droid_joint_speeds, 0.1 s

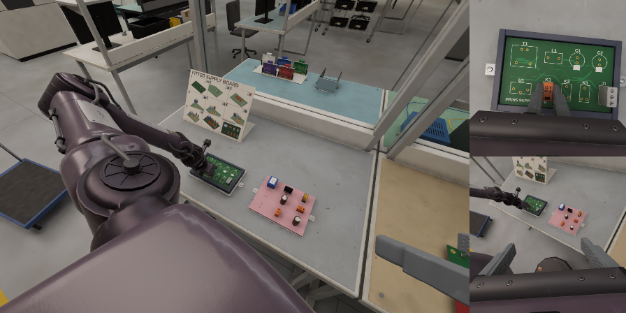R joints 137 62 -85 142 -50 33 -31, 301 -21 532, 21 64 -74, 83 -52 -22, 110. L joints 73 97 -126 100 -14 -14 -73, 326 549 44, 38 16 -91, 38 -93 0, 15. Torso joints 884. Base. Camera 97 61 743, 40 53 -75, 79 -61 0

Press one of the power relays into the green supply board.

[0.00, 0.00, 0.00, 0.00, 0.00, 0.00, 0.00, 0.00, 0.00, 0.00, 0.00, 0.00, 0.00, 0.00, 0.00, 1.00, 0.000, 0.000, 0.000, 0.00]
